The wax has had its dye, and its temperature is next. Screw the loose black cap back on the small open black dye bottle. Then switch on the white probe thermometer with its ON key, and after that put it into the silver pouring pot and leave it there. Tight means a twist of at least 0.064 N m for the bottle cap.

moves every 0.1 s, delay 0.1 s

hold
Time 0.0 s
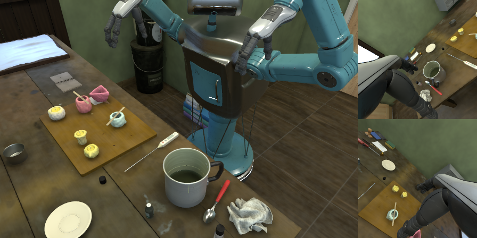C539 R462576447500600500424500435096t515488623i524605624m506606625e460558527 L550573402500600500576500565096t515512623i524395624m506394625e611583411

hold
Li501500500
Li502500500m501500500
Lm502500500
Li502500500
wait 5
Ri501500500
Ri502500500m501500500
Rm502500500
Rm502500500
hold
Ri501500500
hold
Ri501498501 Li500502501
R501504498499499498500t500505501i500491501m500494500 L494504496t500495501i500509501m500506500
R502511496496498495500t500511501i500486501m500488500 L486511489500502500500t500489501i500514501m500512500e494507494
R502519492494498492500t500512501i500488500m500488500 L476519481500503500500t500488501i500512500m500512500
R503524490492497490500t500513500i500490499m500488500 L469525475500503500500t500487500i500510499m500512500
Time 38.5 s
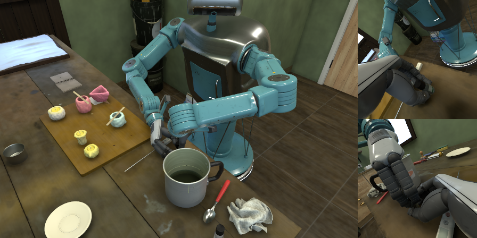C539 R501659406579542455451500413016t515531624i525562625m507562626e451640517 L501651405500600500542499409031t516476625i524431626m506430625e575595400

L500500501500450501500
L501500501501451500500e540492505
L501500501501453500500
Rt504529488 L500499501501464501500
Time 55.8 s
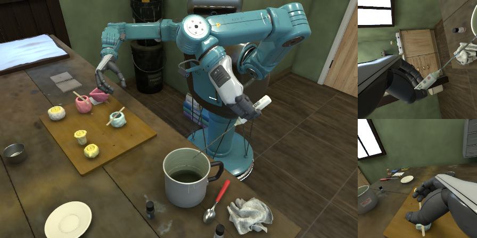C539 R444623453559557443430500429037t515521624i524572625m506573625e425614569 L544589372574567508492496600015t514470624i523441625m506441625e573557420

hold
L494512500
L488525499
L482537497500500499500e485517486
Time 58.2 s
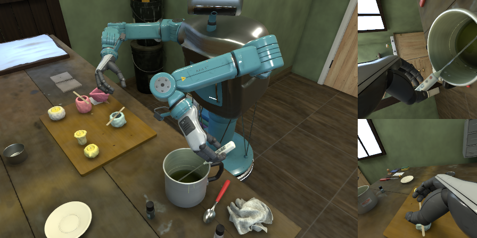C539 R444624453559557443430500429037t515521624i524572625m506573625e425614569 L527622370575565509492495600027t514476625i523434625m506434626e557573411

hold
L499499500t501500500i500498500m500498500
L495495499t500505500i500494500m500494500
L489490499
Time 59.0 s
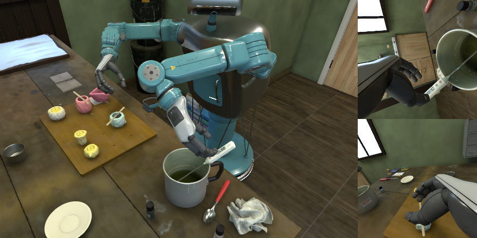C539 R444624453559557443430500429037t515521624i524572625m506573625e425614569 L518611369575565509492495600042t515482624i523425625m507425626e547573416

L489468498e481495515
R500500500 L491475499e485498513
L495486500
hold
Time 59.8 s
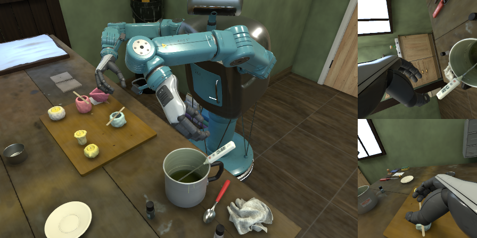C539 R444623453559557443430500429037t515521624i524572625m506573625e425614569 L514600369575565509492495600042t515482624i523425625m507425626e540571421

hold
hold
hold
hold
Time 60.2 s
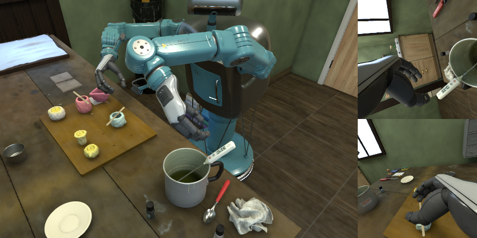C539 R444623453559557443430500429037t515521624i524572625m506573625e425614569 L514600369575565509492495600042t515482624i523425625m507425626e540571421

hold
hold
hold
hold
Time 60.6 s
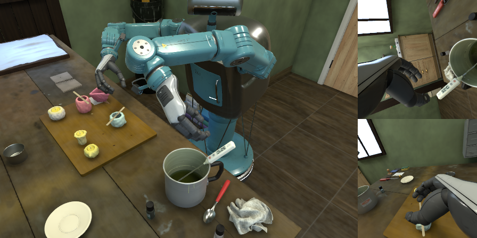C539 R444623453559557443430500429037t515521624i524572625m506573625e425614569 L514600369575565509492495600042t515482624i523425625m507425626e540571421

hold
hold
hold
hold
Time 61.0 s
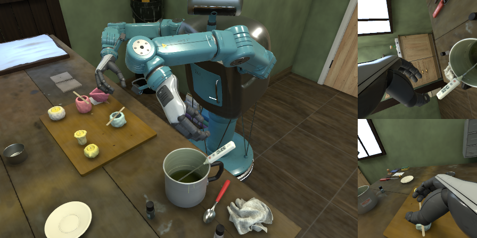C539 R444623453559557443430500429037t515521624i524572625m506573625e425614569 L514600369575565509492495600042t515482624i523425625m507425626e540571421

done
